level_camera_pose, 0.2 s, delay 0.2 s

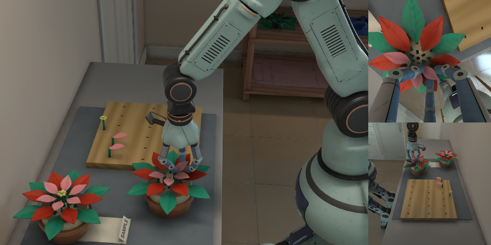R 11 840 974, 4 100 3, 88 -5 47, 23, tips 0 -21 147, 16 10 147, -16 10 146. Base. Camera 976, 1 59 81, 100 -2 0
R503710493504600503588495547023t500500500i500500500m500500500 B500500500

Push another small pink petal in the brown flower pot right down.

R503711494502600502588497547023t500500501i500499500m499500500
